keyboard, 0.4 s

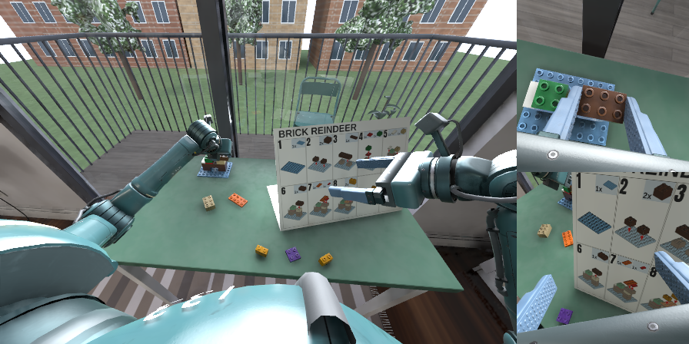R 199 255 272, -54 56 63, 73 -5 68, 110. L -142 397 551, 5 77 63, 100 0 -8, 46. Base. Camera 482, 0 66 75, 100 0 0

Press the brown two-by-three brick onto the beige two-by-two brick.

L> d1 r7 w1 z10
